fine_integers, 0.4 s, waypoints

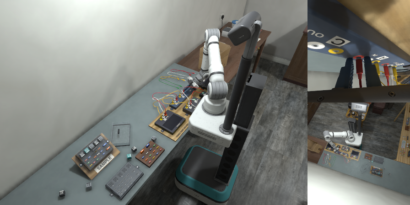R 381 -229 58, 51 54 -67, -72 69 1, 18. Base. Camera -178 1125 1279, 40 -61 -68, -85 -52 -4
38098,-22941,5834,-9093,21541,4222,1789,0,0,0

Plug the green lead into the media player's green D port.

35983,-25680,10510,-9303,22335,3132,1789,5,1,1
